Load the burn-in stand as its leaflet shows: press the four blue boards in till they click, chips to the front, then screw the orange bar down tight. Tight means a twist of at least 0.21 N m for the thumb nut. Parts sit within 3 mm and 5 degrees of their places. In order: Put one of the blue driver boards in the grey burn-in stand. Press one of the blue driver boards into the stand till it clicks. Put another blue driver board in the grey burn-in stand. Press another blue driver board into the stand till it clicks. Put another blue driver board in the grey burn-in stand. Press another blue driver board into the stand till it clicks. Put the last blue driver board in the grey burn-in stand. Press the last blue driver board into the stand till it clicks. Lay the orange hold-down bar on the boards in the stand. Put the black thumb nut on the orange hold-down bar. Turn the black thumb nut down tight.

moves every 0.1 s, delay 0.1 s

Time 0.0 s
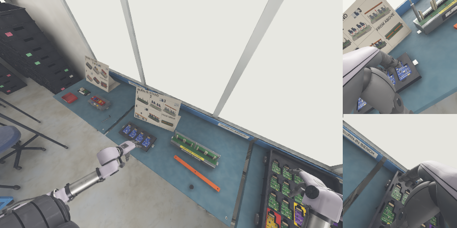C553 R648665270500600500553500585096t515488623i526605624m505606625r484606622l460602603e583641193 L435699316500600500447500415096t515512623i526395624m505394625r484394622l460398603e373628234

hold
Lm500502500
Lm500519499r501511501l500502501
Lm500544485r504542494l505524507
Lm500554462r505562467l511553495
Li500501500m500539457r503549448l512559467
Lm500516470r501520459l507536454
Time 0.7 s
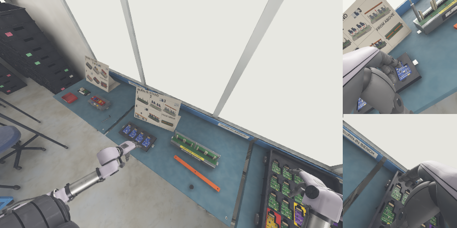C553 R648665270500600500553500585096t515488623i526605624m505606625r484606622l460602603e583641193 L435699316500600500447500415085t515512623i526395624m505430616r487425619l464415609e373628234

Lm500504488r500503481l501509467
Li500499500m500501494r500501493l499498486
Li500501501m500500496r500500495l500499494
R501495500500500499500 L501499503500502500500t500497501i499508501
R503488499501499497500 L501498508500504500500t500493501i499512501
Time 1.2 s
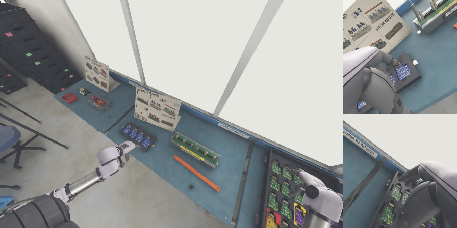C553 R648665269500600500553500585096t515488623i526605624m505606625r484606622l460602603e583641193 L435699316500600500447500415071t515512623i526395625m505456576r489461568l473462561e373628234

R506475498503499494500 L503497518500508500500t500490501i499512500r500500499
R509462497504498490500 L505496527500513500500t500489500i499510495
R509450497505497487500 L506494535500517500500t500490498i499510491
R507445496505497487500 L506493538500519499500t500490493i499509487
R504445495505497487500 L507493539500520499500t500490489i499509489
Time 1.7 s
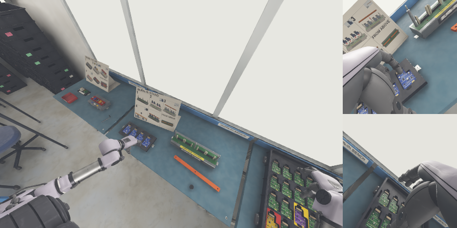C553 R652650269513599505550489586096t515488623i526605624m505606625r484606622l460602603e586639189 L437697326500600500433500426047t515498624i524415621m505456575r489460566l473462560e372627246

R502447495505496487500 L507493539500519500500t500490486i500504493
R500456496504496489500 L507492539500519500500t500490491i500504498
R499470497503498492500 L507492538500519499500t500496495i500503499
R499484498502499496500 L505491535500520499500t500497499i500503500
L502489531500520500500t500497500
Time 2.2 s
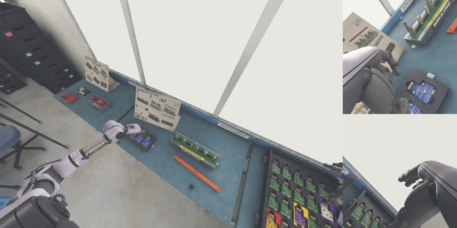C553 R653626267533593514541473587096t515488623i526605624m505606625r484606622l460602603e592634184 L440694346501600500412501452026t515483609i523425610m505456575r489460566l473462560e380629266

R500499500 L498485524500520500500t500494499i500503499m500500498r500500499l500500499
L494482519500520500500t500499500i500501500m500500499r500499500l500500499
L491480516500520500500r500500501l500501500
L491481513500519500500i500499501m500500501r500500501l500500501
L491480513500519499500
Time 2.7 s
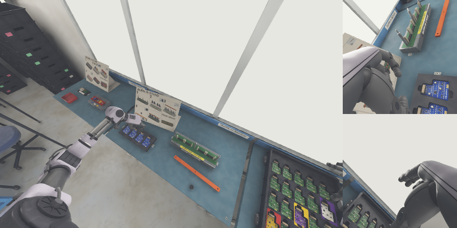C553 R653624267534593515540472587096t515488623i526605624m505606625r484606622l460602603e592634183 L438686358501600500401501486022t515480608i523428609m505456573r489460566l473463559e389628282

L491480514500519500500
L491481513500518500500
L492482512500518500500
L493485510500515500500
L496489507499510500500
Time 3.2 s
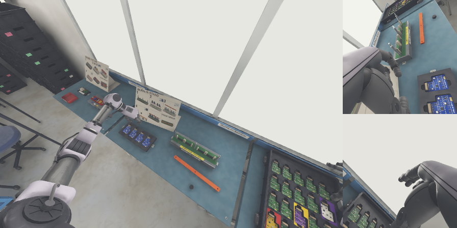C553 R653624267534593515540472587096t515488623i526605624m505606625r484606622l460602603e592634183 L434677364502600500401502517023t515480609i523427610m505456574r489460566l473462560e398624294

L498495504499506501500
L499499501
L499500500
hold
hold
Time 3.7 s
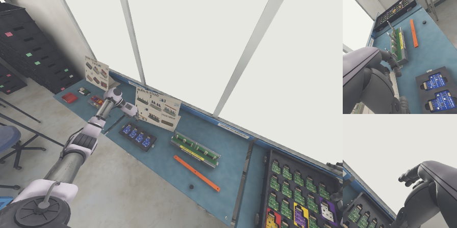C553 R653624267534593515540472587096t515488623i526605624m505606625r484606622l460602603e592634183 L432673367502600499405502530023t515480609i523427610m505456574r489460566l473462560e403622298

B499504499
B497515496
B494530492
B491545488
B489554485
B488560484
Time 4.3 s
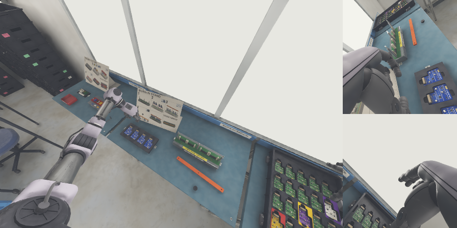C553 R653624267534593515540472587096t515488623i526605624m505606625r484606622l460602603e592634183 L432673367502600499405502530023t515480609i523427610m505456574r489460566l473462560e403622298

B488560484
B489556485
B490549486
B492537489
B495522493
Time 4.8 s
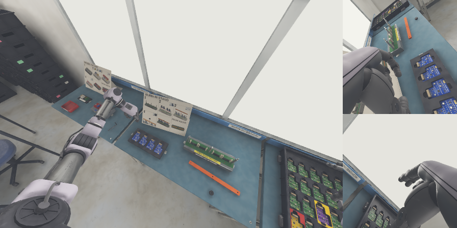C553 R653625267533593515540472587096t515488623i526605624m505606625r484606622l460602603e592634183 L432673367502600499405502530023t515480609i523427610m505456574r489460566l473462560e403622298

hold
hold
hold
hold
hold
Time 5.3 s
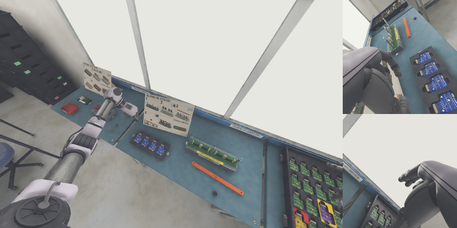C553 R653624267534593515540472587096t515488623i526605624m505606625r484606622l460602603e592634183 L432673367502600499405502530023t515480609i523427610m505456574r489460566l473462560e403622298

hold
hold
R500502500 L500502500
R500507500e500507500 L500507500e500507500
R500514500e500514500 L500514500e500514500
R500520500e500520500 L500519500e500520500
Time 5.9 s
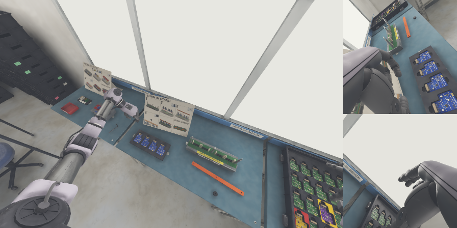C553 R653625267534593515540472587096t515488623i526605624m505606625r484606622l460602603e592634183 L432674367502600499404502530023t515480609i523427610m505456574r489460566l473462560e403622298

R500523500e499522499 L500523500e501522500
R500527500e498524498 L500527500e502524500
R500525500e499523499 L500526500e501523500
R500522500e500522500 L500522500e500522500
R500522500e500522500 L500522500e500522500
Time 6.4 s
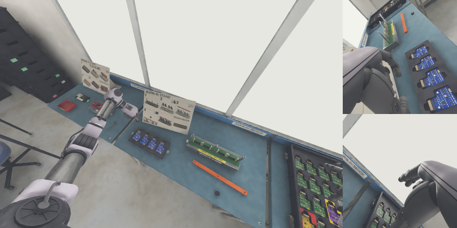C553 R653626267534593515540472587096t515488623i526605624m505606625r484606622l460602603e592634183 L432675367502600499404502530023t515480609i523427610m505456574r489460566l473462560e404623298

R500522500e500522500 L500522500e500523500
R500521500e500522500 L500522500e500522500
R500521500e500522500 L500521500e500522500
R500523500e500522500 L500522500e500522500
R500522500e500522500 L500522500e500522500
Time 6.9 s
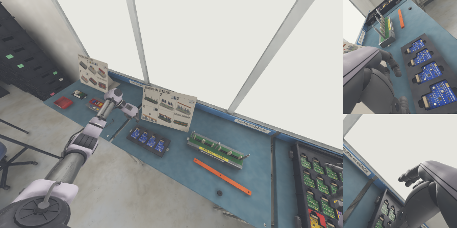C553 R653626267534593515540472587096t515488623i526605624m505606625r484606622l460602603e592636183 L432675367502600499404502530023t515480609i523427610m505456574r489460566l473462560e404624298

R500522500e500522501 L500522500e500522500
R500522500e500522500 L500523500e500522500
R500520500e500521500 L500521500e499521500
R500521500e500521500 L500521500e500521500
R500521500e500521500 L500520500e499521500
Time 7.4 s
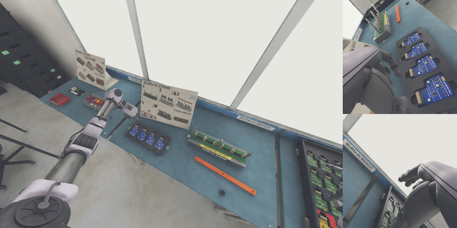C553 R653626267534593515540472587096t515488623i526605624m505606625r484606622l460602603e592635183 L432675367502600499404502530023t515480609i523427610m505456574r489460566l473462560e404623298

R500520500e500521500 L500520500e499521500
R500516500e502520502 L500517500e498520500
R500512500e502516502 L500512500e497517500
R500505500 L500505500
hold
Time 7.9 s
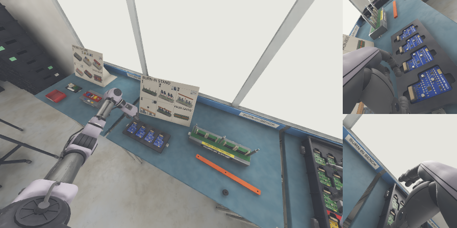C553 R653624267534593515540472587096t515488623i526605624m505606625r484606622l460602603e592634183 L432673367502600499405502530023t515480609i523427610m505456574r489460566l473462560e403622298

hold
hold
hold
R500501500 L500506500
L501511500
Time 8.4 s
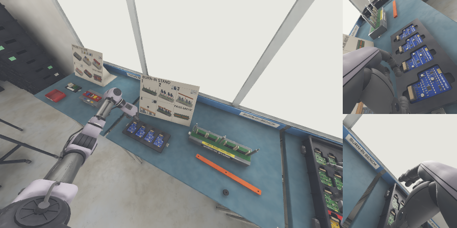C553 R653624267534593515540472587096t515488623i526605624m505606625r484606622l460602603e592634183 L432673367502600499405502530023t515480609i523427610m505456574r489460566l473462560e403622298

L502517499
L502520499
L501518499
L500513500
L500509500501500500500
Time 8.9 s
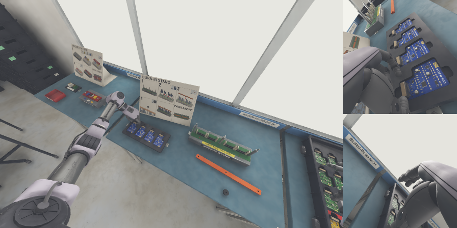C553 R653624267534593515540472587096t515488623i526605624m505606625r484606622l460602603e592634183 L433682366502600498405502530023t515480609i523427610m505456574r489460566l473462560e407625298

L500506500
hold
hold
Lt500498501i500502500
Lt500494501i500505500
Lt500495500
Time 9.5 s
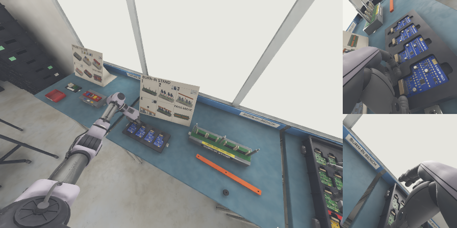C553 R653625267534593515540472587096t515488623i526605624m505606625r484606622l460602603e592634183 L433683367502600499405502530022t516479608i523428610m505456574r489460566l473462560e407625298

Li500505500
Li500505500
Lt500500501i500501500
Lt501494498i500507496m500500499r500500498l500500498
Lt502485495i499515492m500500497r500500497
Lt502482493i499517490r500500497l500500497
L500499499i499517491m500500497r500500497
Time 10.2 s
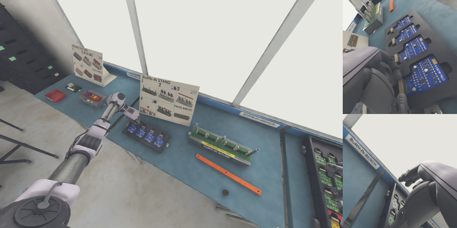C553 R653625267534593515540472587096t515488623i526605624m505606625r484606622l460602603e592634183 L433683367502600499405502530014t516475608i523434609m505456573r489460565l473462558e407625298

L500496499t502480493i498519491m500500497r500500497l500500498
L500494499t502481493m500500497r500500497l500500498
L500493500t502483493i498517491m500500497r500500497l500500498
L500494502t503485494i499515492m500500497r500499497l500500498
L500497503t502487494i499513493m500500497r500499497l500499498
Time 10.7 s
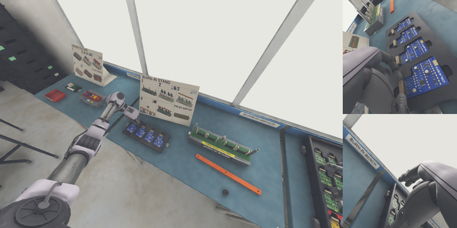C553 R653624267534593515540472587096t515488623i526605624m505606625r484606622l460602603e592634183 L433682366502600499405502530014t515475609i523435610m505456569r489460560l473462555e406625298

L501500507t502488495i499512494m500500497l500499498
L501502509t502489496i499511495m500500497r500499498l500499498
L501503508t502490496i499510495m500499498l500499498
L500504504t501491496i499509495r500499499
Li499509496m500499499l500499499
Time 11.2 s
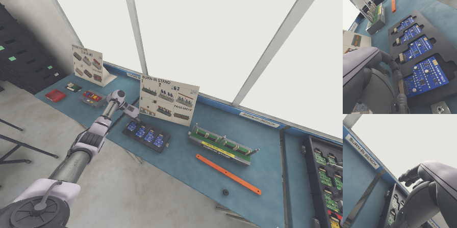C553 R653624267534593515540472587096t515488623i526605624m505606625r484606622l460602603e592634183 L433681369502600499405502530014t515475609i523435610m505456563r488458556l473461552e410623301

Lt501492497r500499500
Lt501491497i499510495
Li499511495
Lt501493498i499508497
Lt501497499i500503499
Lt500501500i500499500
hold
Lt500502500i500499500
Li500499500
Lt500504500i500497500
Lt500505501i500495500
Lt500503500m500501502r500501501l500501501
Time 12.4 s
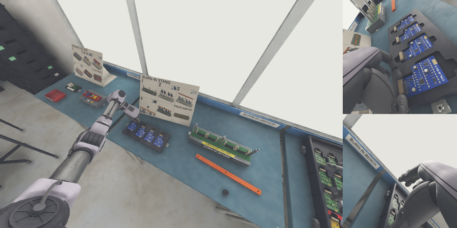C553 R653624267534593515540472587096t515488623i526605624m505606625r484606622l460602603e592634183 L433682370502600499405502530020t515478608i523431610m505455563r488457556l472460551e411623302

Lt500499500i500498500m500501505r500501505l500501504
Lm500500506r500501505l500501504
L500501500500501500500m500500506r500501505l500501505
L501502500m500500506r500501505l500501504
L501503500500501500500m500501505r500501504l500501504
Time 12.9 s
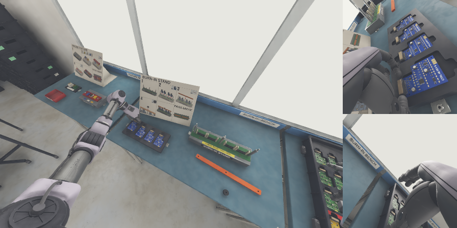C553 R653624267534593515540472587096t515488623i526605624m505606625r484606622l460602603e592634183 L433682370502600499405502530021t515479608i523428610m505456569r488458561l473462555e411623302

L501503500500501500500r500501503
hold
hold
hold
Lt500497500i499504499
Lt500496500i499505499
